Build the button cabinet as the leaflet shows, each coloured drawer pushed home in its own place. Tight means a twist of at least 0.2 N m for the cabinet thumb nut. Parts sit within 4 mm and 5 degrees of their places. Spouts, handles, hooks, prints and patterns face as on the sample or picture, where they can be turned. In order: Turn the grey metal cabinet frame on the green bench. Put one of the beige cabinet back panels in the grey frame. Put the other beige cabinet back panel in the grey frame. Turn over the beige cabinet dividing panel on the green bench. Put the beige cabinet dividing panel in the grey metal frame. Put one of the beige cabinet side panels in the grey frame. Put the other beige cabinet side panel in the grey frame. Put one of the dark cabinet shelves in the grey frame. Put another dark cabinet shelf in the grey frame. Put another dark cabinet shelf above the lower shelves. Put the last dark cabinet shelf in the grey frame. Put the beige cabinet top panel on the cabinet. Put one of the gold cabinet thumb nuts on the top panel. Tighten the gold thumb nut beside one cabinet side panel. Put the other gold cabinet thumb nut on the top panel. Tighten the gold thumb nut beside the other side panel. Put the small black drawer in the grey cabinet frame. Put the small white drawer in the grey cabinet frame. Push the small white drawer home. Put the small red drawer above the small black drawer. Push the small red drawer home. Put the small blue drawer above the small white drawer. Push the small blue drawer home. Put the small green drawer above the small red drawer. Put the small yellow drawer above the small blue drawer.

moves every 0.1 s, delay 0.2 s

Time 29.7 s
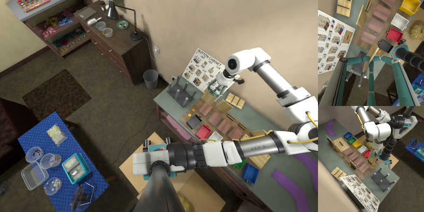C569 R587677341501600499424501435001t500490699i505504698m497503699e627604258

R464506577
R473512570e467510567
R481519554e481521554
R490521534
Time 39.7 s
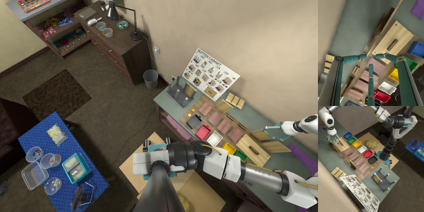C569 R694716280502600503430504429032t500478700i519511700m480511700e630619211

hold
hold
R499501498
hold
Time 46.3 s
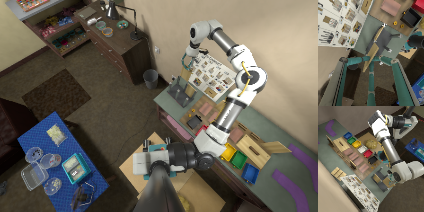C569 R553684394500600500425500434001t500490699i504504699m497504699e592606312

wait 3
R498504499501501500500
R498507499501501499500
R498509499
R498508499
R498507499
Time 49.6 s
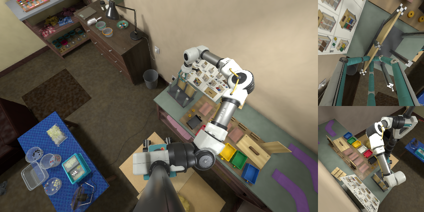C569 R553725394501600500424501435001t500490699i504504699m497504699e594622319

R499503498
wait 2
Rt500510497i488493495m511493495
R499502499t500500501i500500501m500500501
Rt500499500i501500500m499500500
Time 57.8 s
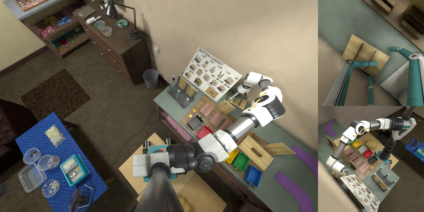C569 R672749357515598489420519557092t500517689i562536700m441534700e623631293

R499499498
R502499501
R504501503501500499500
R504505504
R503509502
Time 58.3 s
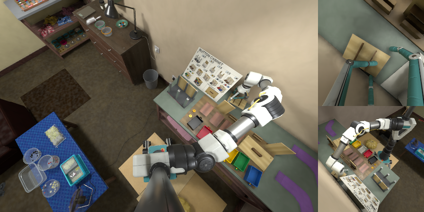C569 R673749358515598488420519557092t500517689i562536700m441534700e623632293

R501509500
R499507499
R498504498500500500500
hold
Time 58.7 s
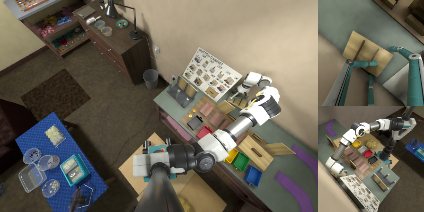C569 R675752360516598489420519557092t500517689i562536700m441534700e623635295

hold
hold
Ri497498500m503499500
Ri493496501m506497501
Ri493496501m506497501
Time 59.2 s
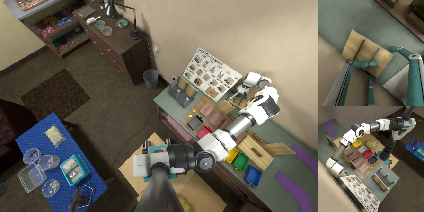C569 R675752360516598489420519557091t500517689i562536700m441534700e622636296

Ri494497500m504497500
Ri495497500
Ri494496500m503499499
Ri492496501m505500500
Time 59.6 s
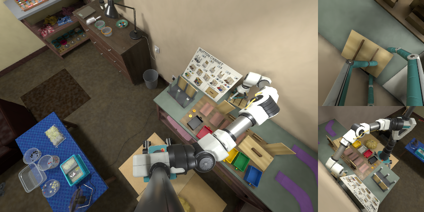C569 R675752360516598489420519557084t500517689i556532700m445531700e622636296

Rm507500500
Ri491499500m510500500
Ri492501500m510500500
hold
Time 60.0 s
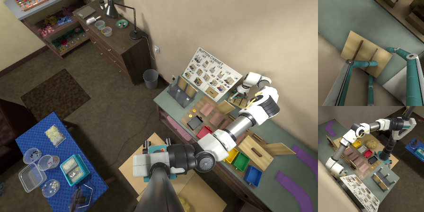C569 R675752360516598489420519557082t500517689i555529701m445531700e622636296

hold
hold
hold
R498498497
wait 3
R499492494501500501500
R500484492502500502500
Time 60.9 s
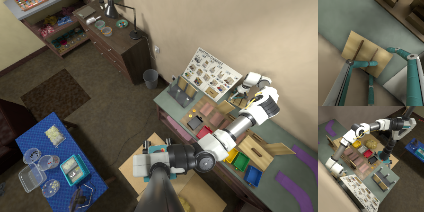C569 R675752360516598489420519557083t500517689i555531700m445532700e622636296

R499472487503500504500
R496463484504500505500
R493458479504500506500
R492457475504500506500
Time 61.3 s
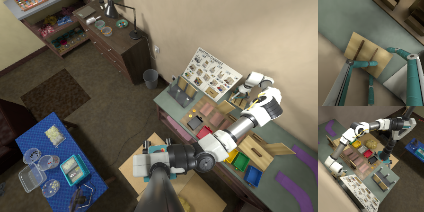C569 R675749359514599491420517557083t500517689i555531700m445532700e624634292

R495459470504500507500
R500463466505500507500
R510469465505500508500
R520476465505500508500
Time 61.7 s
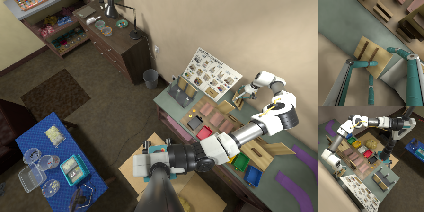C569 R674736353507600496419508558083t500517689i555531700m445532700e629625280

R528483467504500507500
R532490468504500507500
R531494470504500506500
R526498472503500505500
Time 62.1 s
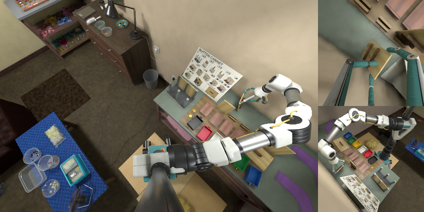C569 R679727344498600502419498558083t500517689i555531700m445532700e634625266

R518500477502500503500
R509501483
R502501489
R497500492500499500500
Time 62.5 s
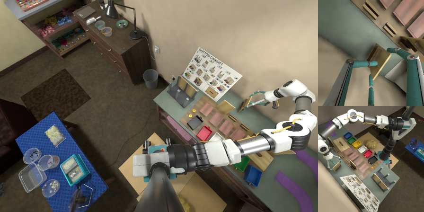C569 R689726337492600506419490558083t500517689i554532700m445533700e637632261

hold
hold
hold
hold
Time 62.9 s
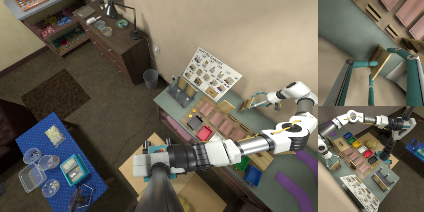C569 R691726335491599506419489557083t500517689i554532700m445533700e638633261

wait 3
R497499493
R500499490
R501499489
R500499489
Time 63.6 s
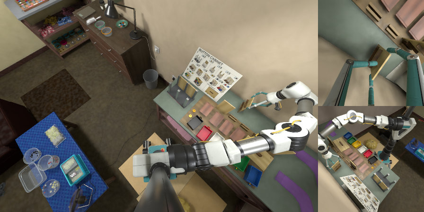C569 R691726335491599506419489557083t500517689i554532700m445533700e638633261

R498499491
hold
hold
hold
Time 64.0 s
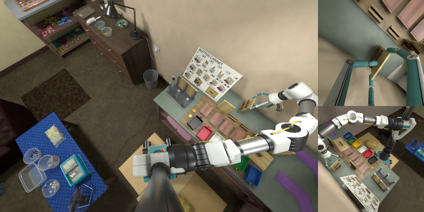C569 R693726334491599506419489557083t500517689i554532700m445533700e638634261

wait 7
R493500494
hold
hold
Rt500492504i505503500m494503500
Ri508504499m492504499
Rt500492504i508504499m492504499
Rt500492504m496502500
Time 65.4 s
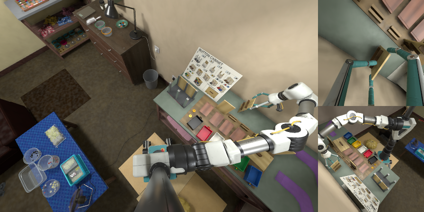C569 R693727333491599506419489557084t500512691i556533700m442534700e638634261

Rt500492503i501500500m500500501
Rt500493502
Rt500494502i499500500m502499500
Rt500494502i499500500
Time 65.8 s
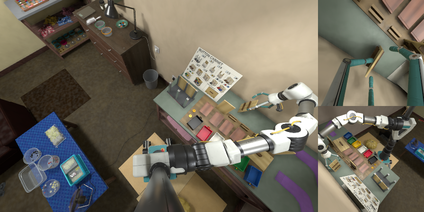C569 R693727333491599506419489557085t500502696i563536700m437537700e638634260

Rt500494501
Rt500495501
Rt500495501
Rt500495501
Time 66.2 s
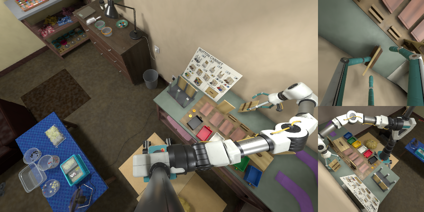C569 R693727333491599506419489557087t500493698i562536700m438536700e638634260

Rt500495500
Rt500495500
Rt500495500
Rt500494501i498499500m502499500
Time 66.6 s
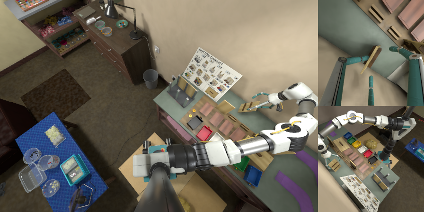C569 R693727333491599506419489557091t500487699i562536700m438536699e638634260

Ri492495501m507495501
Rm507495501
Ri492495501m508495501
Ri492495501m508496501
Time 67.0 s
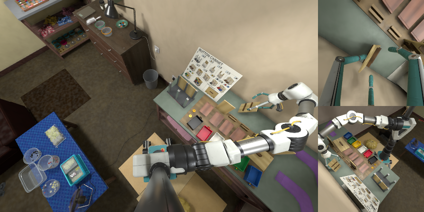C569 R693727333491599506419489557088t500480700i557533700m443533700e638634260

Ri492496500m508496500
Ri492496500m508496500
Ri492496500m508496500
Ri493495500m507495500
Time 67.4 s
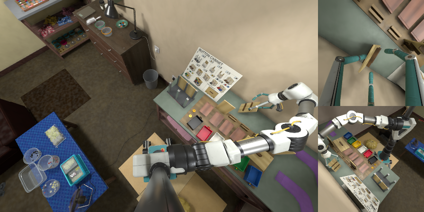C569 R693727333491599506419489557073t500480700i547527701m453527701e638634260

Ri493495500m507495500
Ri493495499m507495499
Ri492496499m508496499
Ri493496500m507497500
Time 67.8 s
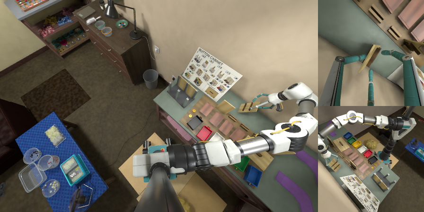C569 R693727333491599506419489557059t500480700i538521701m462522701e638634260

Ri495497500m505497500
Ri495497500m505497500
Ri494497500m505497500
R490497497i495497500m505497500
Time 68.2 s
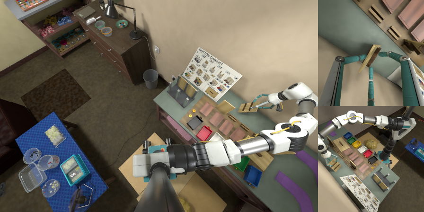C569 R693727333491599506419489557046t500480700i529517700m470517700e638634260

R486495501i495497500m505497500
R481492505i495497500m505497500
R478491508i495497500m505497500
R478491508500499500500i496498500m505497500
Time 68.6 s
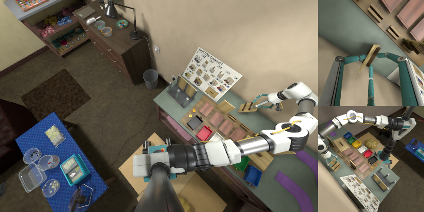C569 R692726335491599506419489557036t500480700i523513700m477513700e638634261

R482493506
R486495502
hold
hold
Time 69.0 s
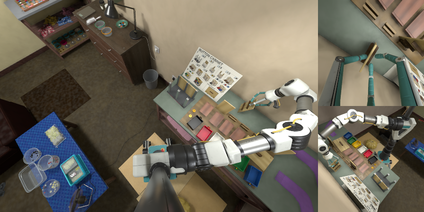C569 R687724338491599506418490557028t500480700i518510700m482510700e637631262

hold
Rt500501500i498499500m502499500
Rt500505500i494497500m505497500
Rt500505500m505497500
Rt500506500i494497500m505497500
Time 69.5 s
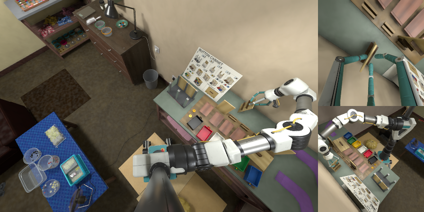C569 R686724339491599506418489557026t500480700i517510700m484509700e637630262

Rt500505500i495496500m505497500
Rt500506500i495496500m505497500
Rt500506500i494497500m506497500
Rt500500499i499499499m506497499
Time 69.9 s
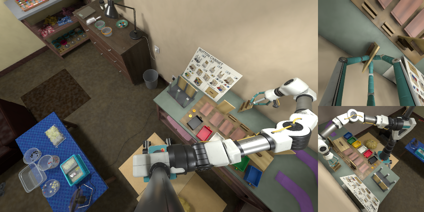C569 R686724339491599506418489557010t500488700i509505700m490506700e637630262

Rt500503499i497497499m503498499
Rt500511496i489492495m509493495
Rt500519493i481488491m516488491
Rt500522491i477484487m521485488
